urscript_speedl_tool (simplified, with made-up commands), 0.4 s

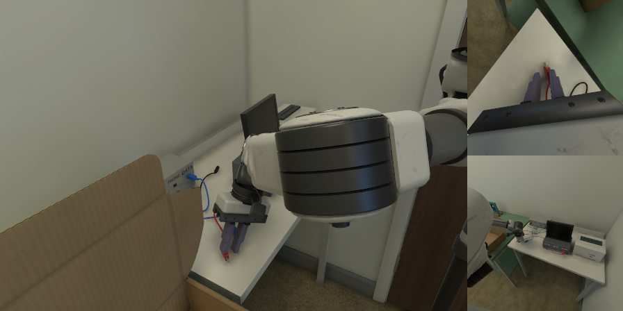R -29 495 511, -31 92 -22, -85 -37 -36, 18. Base. Camera 520, -2 46 89, 100 4 0

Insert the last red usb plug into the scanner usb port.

speedl(in_tool([-0.002, 0.018, 0.023, 0.00, 0.00, 0.00]), a=5)
rq_move(214)
set_base([0.000, 0.000, 0.000])
